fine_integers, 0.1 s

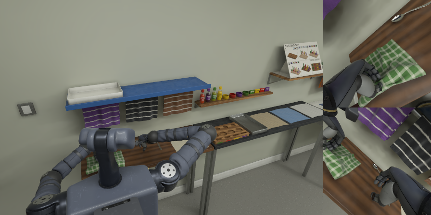R 547 -257 973, 20 3 -98, 97 15 21, 24, tips 15 27 124, 21 66 125, 4 66 125, -13 67 122, -27 69 109. L 597 1 904, -27 1 -96, -96 2 27, 12, tips 16 -34 123, 21 -60 124, 4 -62 124, -12 -67 121, -28 -61 109. Base. Camera -493 20 1816, 83 -33 -45, -38 -93 -1
54663,-25651,97281,19520,22715,2356,2394,1488,2723,12411,2138,6601,12493,383,6632,12506,-1264,6656,12168,-2731,6874,10921,59655,59,90441,20501,-20973,-2916,1229,1564,-3357,12263,2099,-5981,12409,403,-6191,12409,-1227,-6695,12105,-2790,-6116,10932,0,0,0

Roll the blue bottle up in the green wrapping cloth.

54675,-25660,97271,19523,22717,2363,2413,1461,2706,12413,2133,6648,12474,383,6638,12474,-1263,6641,12133,-2726,6892,10923,59208,69,90387,19829,-20285,-4043,421,1564,-3957,12163,2099,-5581,12409,403,-5891,12409,-1295,-6637,12143,-2789,-5958,10932,1,0,-2
